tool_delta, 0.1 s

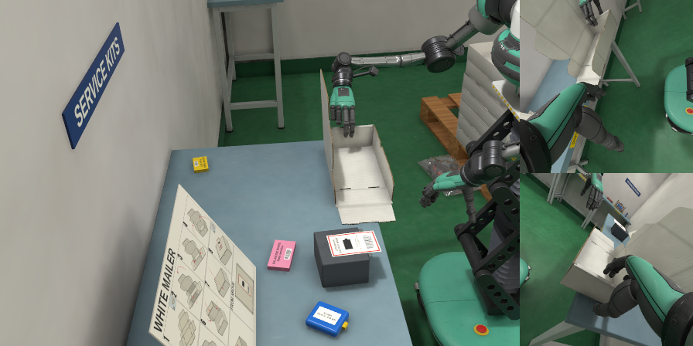R 211 917 1605, -3 97 -26, -6 -26 -96, 64, tips 15 7 124, 23 86 125, 6 86 125, -10 39 71, -21 39 60. L 412 909 1162, 3 100 -2, 64 -4 -77, 96, tips 15 12 123, 21 -105 124, 4 -106 125, -12 -107 122, -28 -105 102. Base. Camera 1830, -4 55 83, 100 7 0

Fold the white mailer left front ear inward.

R500510476502501500501t500500500i500500500m500500500r501500499l500500500 L500500500t500501500i500500500m500500499r500500500l500500500 B500500500
